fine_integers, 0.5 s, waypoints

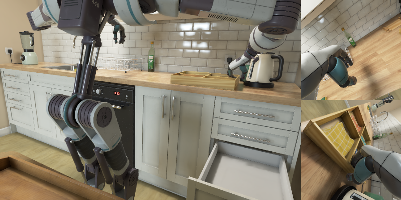R 732 -522 957, 50 -15 -85, 8 99 -12, 19, tips 21 38 153, 29 78 154, 6 77 154. L 620 350 1182, 0 0 -100, -100 0 0, 45, tips 21 -25 153, 30 -91 155, 6 -90 154. Base. Camera -654 -606 1128, 86 45 -25, 47 -88 3
73222,-52206,95653,556,26047,-1905,1894,2139,3805,15278,2928,7795,15433,577,7682,15429,62036,34987,118234,22205,-22169,-50,4549,2121,-2466,15319,2983,-9063,15478,553,-9046,15424,0,0,0

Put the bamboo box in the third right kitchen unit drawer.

73231,-51881,95661,530,26032,-1910,706,2151,4275,15280,2993,6964,15449,576,7189,15454,62014,34948,118259,22207,-22171,-48,4536,2116,-2477,15319,2984,-9068,15476,556,-9051,15419,-7,-2,-2
